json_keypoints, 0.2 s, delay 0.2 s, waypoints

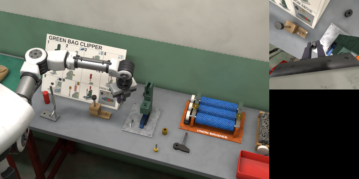R 771 -85 129, 11 21 -97, 87 -48 -1, 18. Base. Camera -159 -794 1291, 60 41 -69, 57 -82 1
{"arm": {"points": [758.0, -110.3, 245.2, 754.1, -76.0, 128.7, 787.5, -94.5, 128.4]}, "base": [0.0, 0.0, 0.000]}

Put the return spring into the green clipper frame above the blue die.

{"arm": {"points": [770.8, -160.9, 273.1, 792.2, -137.1, 157.0, 802.1, -154.4, 157.0]}}
